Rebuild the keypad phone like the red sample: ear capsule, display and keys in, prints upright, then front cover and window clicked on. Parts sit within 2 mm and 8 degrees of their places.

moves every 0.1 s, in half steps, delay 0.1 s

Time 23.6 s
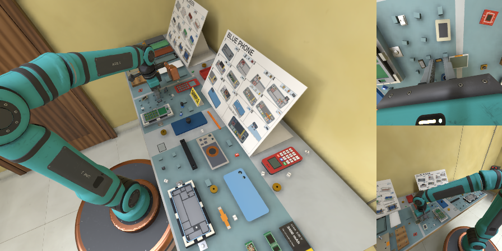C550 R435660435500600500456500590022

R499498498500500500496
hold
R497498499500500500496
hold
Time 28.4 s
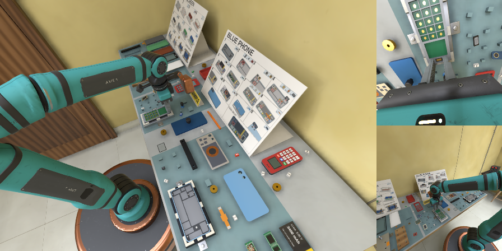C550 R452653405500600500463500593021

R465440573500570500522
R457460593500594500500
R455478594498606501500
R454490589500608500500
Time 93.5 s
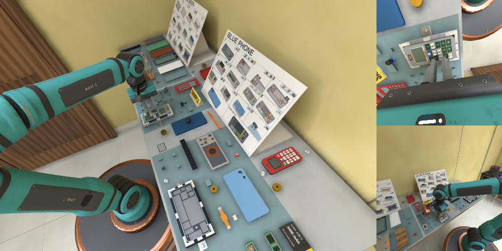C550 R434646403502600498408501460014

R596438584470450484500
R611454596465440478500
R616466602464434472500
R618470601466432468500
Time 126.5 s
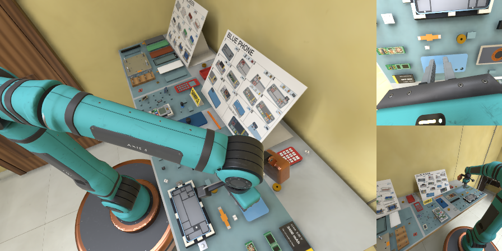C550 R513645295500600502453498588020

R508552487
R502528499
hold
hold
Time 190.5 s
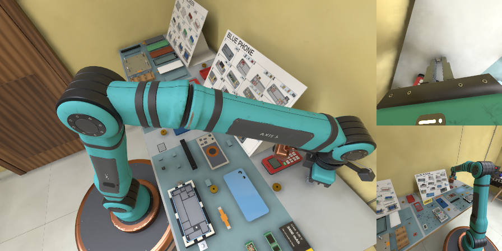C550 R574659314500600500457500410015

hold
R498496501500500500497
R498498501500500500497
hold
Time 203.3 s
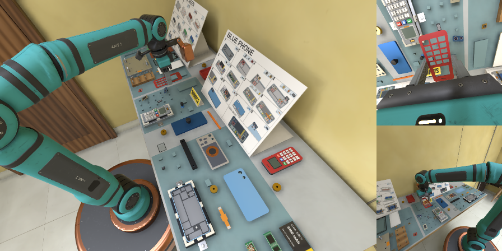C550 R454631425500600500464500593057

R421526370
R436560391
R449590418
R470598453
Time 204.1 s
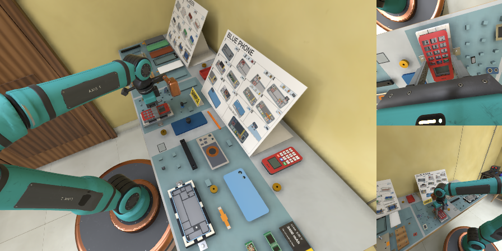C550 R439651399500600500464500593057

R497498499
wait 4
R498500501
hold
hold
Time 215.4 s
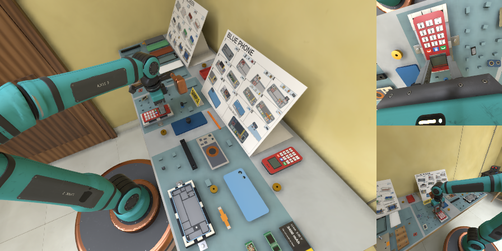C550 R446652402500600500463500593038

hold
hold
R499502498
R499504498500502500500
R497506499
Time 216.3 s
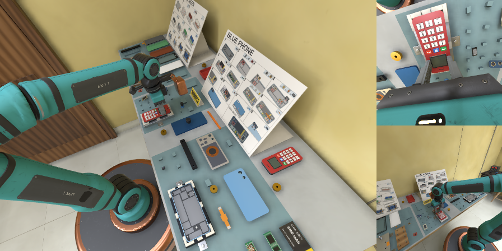C550 R445653402500600500464500593038

hold
R497500499500500500505
hold
hold
hold
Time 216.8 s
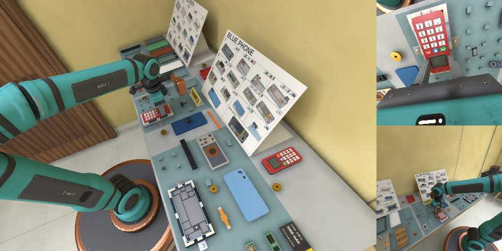C550 R445653402500600500464500593043

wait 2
R499492498
R499486498
R497484499
R497490499500500500472
hold
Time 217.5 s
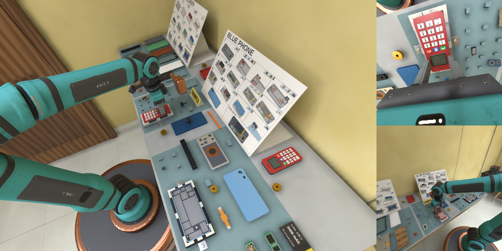C550 R445651402500600500464500593031

hold
R499500498
R499502498
R499504498
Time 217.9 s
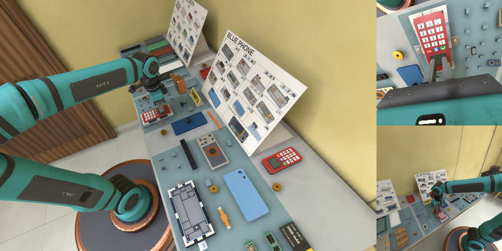C550 R445651402500600500464500593015

R497506499
R497506499
R497506499
hold
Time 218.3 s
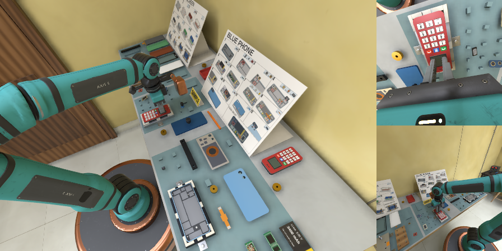C550 R445652402500600500464500593015

hold
R497504499
R497508499
R497510499
R497512499
R498516501
R500518500
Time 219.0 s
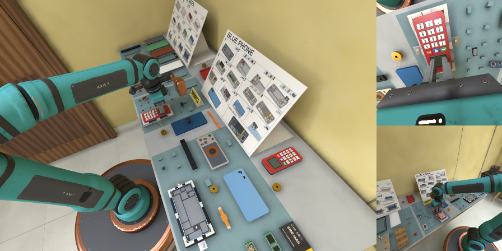C550 R445653402500600500464500593015

hold
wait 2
R499486498500500500508
R499452498500500500540
R497406499
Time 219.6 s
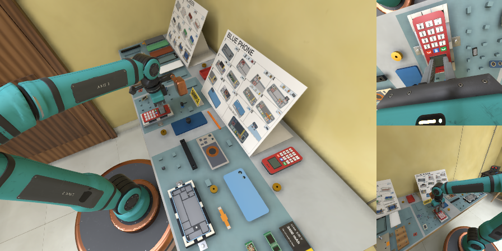C550 R445652402500600500464500593032

R497376499500500500527
R497382499
R498410501
R497448499
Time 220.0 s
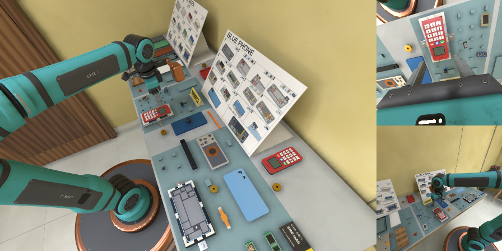C550 R445631402500600501464499593070

R498476501
hold
hold
R499498498
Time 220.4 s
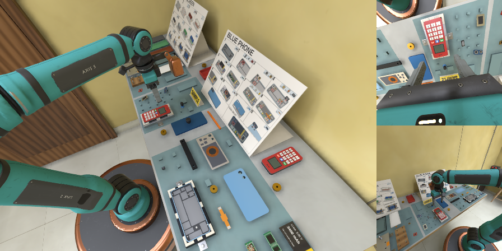C550 R445629402500600500464500593070

hold
hold
R497498499
hold
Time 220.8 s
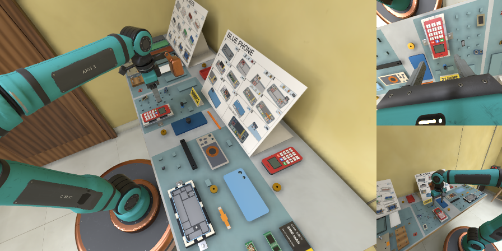C550 R446629402500600500464500593070

hold
hold
hold
hold
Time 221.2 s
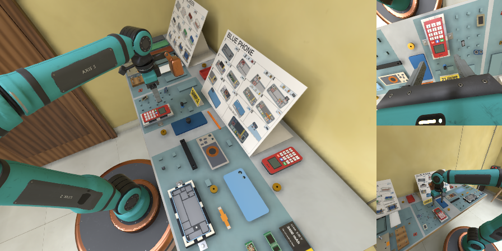C550 R445628402500600500464500593070

hold
hold
hold
hold
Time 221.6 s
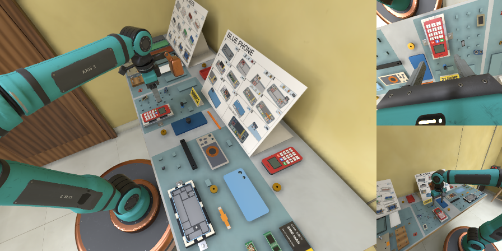C550 R445628402500600500464500593070

done
